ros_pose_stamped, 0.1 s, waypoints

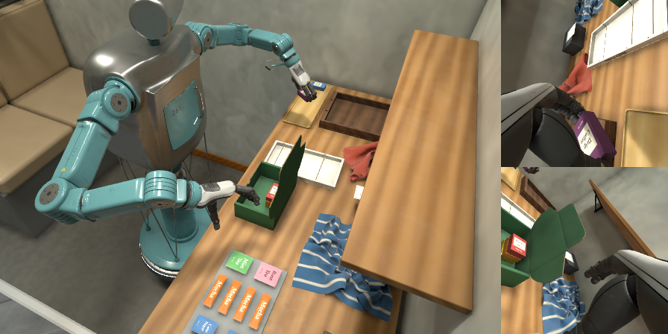R 506 -336 235, 39 12 -91, 54 77 33, 96, tips 15 -12 123, 21 106 124, 4 106 125. L 457 404 139, 23 32 -92, -81 58 0, 65, tips 15 -7 124, 21 -86 125, 4 -87 125. Base. Camera 775 -828 965, -29 64 -71, 91 42 0
right_pose: {position: {x: 0.5064, y: -0.3364, z: 0.2350}, orientation: {x: 0.315, y: 0.926, z: 0.121, w: 0.171}}
right_gripper: {position: 0.0960}
right_thumb: {thumb_x: 0.0150, thumb_y: -0.0120, thumb_z: 0.1231}
right_index: {index_x: 0.0212, index_y: 0.1056, index_z: 0.1242}
right_middle: {middle_x: 0.0040, middle_y: 0.1063, middle_z: 0.1253}
left_pose: {position: {x: 0.4574, y: 0.4042, z: 0.1394}, orientation: {x: -0.447, y: 0.871, z: 0.094, w: 0.179}}
left_gripper: {position: 0.0648}
left_thumb: {thumb_x: 0.0153, thumb_y: -0.0067, thumb_z: 0.1244}
left_index: {index_x: 0.0208, index_y: -0.0862, index_z: 0.1253}
left_middle: {middle_x: 0.0039, middle_y: -0.0867, middle_z: 0.1250}
base: {forward: 0.0000, left: 0.0000, turn_left: 0.000}

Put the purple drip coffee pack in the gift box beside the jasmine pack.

right_pose: {position: {x: 0.5064, y: -0.3364, z: 0.2350}, orientation: {x: 0.316, y: 0.925, z: 0.124, w: 0.170}}
left_pose: {position: {x: 0.4602, y: 0.3470, z: 0.1374}, orientation: {x: -0.375, y: 0.905, z: 0.075, w: 0.186}}
left_gripper: {position: 0.0498}
left_thumb: {thumb_x: 0.0155, thumb_y: -0.0185, thumb_z: 0.1243}
left_index: {index_x: 0.0205, index_y: -0.0788, index_z: 0.1253}
left_middle: {middle_x: 0.0041, middle_y: -0.0825, middle_z: 0.1244}
base: {forward: 0.0001, left: 0.0001, turn_left: 0.000}
